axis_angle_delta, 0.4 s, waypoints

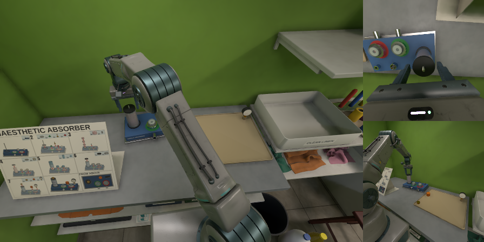R 635 304 171, 0 0 -100, -9 100 0, 70. Base. Camera 2 139 723, 67 -10 -73, -15 -99 0

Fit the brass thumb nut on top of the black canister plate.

position: -0.3 -0.4 1.7; rotation: -0.07 0.02 1.00 0.5
base: 0.0 0.0 0.0
